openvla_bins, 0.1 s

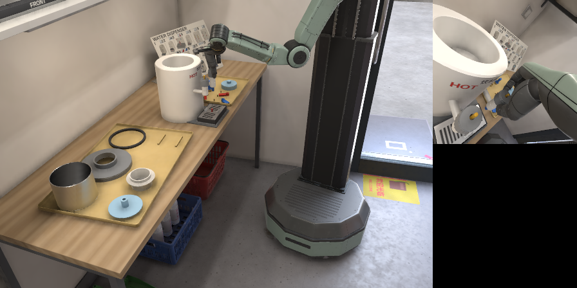R -18 -331 1717, 8 74 67, -22 -64 74, 21, tips 18 28 148, 20 84 150, 8 54 84, -13 50 75. Base. Camera 1683, -4 -83 -55

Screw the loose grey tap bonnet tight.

128 128 128 128 128 128 54 124 129 128 133 127 128 128 128 128 128 128 128 128 128 128
